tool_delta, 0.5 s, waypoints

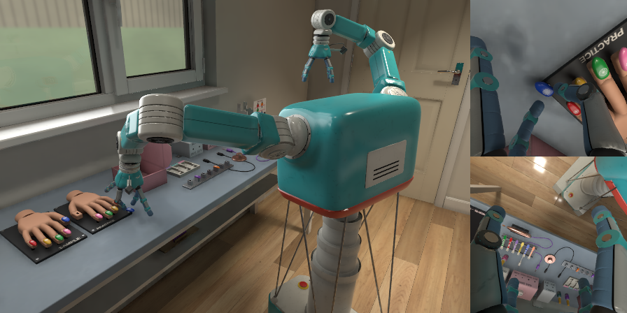R 329 188 1310, 0 100 0, -82 0 -57, 126, tips 0 -73 123, 72 0 123, 0 72 123, -72 0 123. L -336 526 892, -15 99 4, -48 -4 -88, 22, tips 0 17 123, 90 0 114, 0 -18 123, -96 0 108. Base. Camera 560, 0 37 93, 100 0 0

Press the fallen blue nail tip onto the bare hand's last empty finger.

R500500500 L502499511500500500501t500500500i504500496m500500500r500500500
